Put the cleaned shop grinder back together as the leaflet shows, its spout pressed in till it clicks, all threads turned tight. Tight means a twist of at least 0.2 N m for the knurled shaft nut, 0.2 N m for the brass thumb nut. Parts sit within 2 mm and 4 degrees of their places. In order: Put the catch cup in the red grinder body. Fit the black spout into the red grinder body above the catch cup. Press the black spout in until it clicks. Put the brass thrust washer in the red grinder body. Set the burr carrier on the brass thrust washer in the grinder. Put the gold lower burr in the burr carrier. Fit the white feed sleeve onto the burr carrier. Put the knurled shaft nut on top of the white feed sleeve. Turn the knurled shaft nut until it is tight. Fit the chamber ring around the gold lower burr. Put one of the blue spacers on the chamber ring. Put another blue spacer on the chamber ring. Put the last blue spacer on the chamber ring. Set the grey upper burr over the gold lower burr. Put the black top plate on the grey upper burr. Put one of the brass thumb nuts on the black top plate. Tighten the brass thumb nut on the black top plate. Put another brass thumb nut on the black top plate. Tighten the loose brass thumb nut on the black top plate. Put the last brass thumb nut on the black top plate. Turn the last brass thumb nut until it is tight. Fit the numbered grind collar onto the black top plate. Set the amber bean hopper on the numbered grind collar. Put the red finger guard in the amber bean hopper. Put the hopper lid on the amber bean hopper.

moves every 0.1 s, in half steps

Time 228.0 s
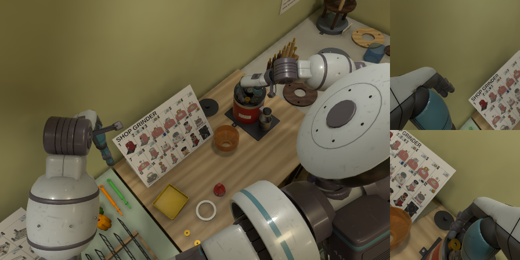C557 R536749451496600501417496556023t516537652i535577654m509583655e674714435 L411674357500600499545500411119t521514652i530370654m506370654e411687242

R501500502502444499500t505496501m500500499
R501500502502434499500t504498501i499502500m500498500
R501502502502432499500i500499500
R501502502501432502500
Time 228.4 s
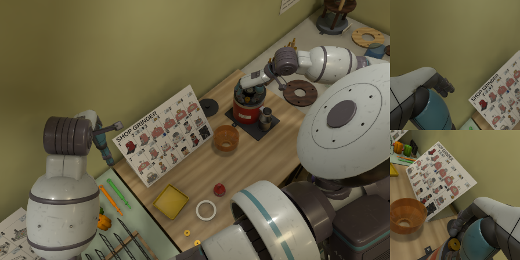C557 R536748451497600501401496513029t523533653i534583654m509583654e675711435 L411674357499600500545500411119t521514652i530370654m506370654e411687242

R500502500501436502500t500502500m500499500
R498502501500460500500t498505500i500496500m500495500e483498511
Ri500495500
R500504500500496500500t498505500i500495500m500495500
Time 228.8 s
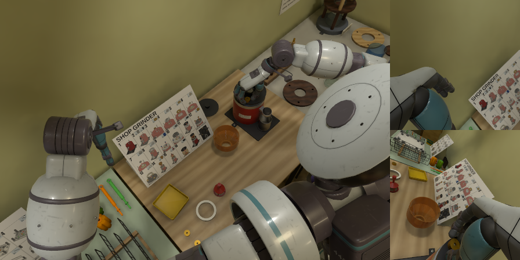C557 R536748451496600501402496483022t522537653i534579655m509579655e673710437 L411674358499600499545500411119t521514652i530370654m506370654e411687242

Rt499505500i500495500m500495500
Rt499505500i500495500m500499500
R500504500498498501500t500502499i500499499m500499499
R500504500t501516495i499493497m500492496
